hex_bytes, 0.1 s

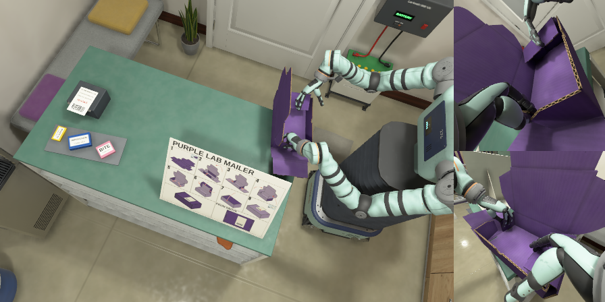R 443 1144 686, 22 78 -59, -98 16 -16, 81, tips 12 -10 103, 17 89 104, 4 91 106. L 339 1184 520, -17 98 5, 50 13 -86, 0, tips 2 -38 101, 17 -37 103, 1 -50 107. Base. Camera 2101, 7 92 38, 100 -8 0

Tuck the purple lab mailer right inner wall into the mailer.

7E97F77D480D7A9814000800800800800800800800800800800800800800800800FFF8108017F88008008008028127F8800800800
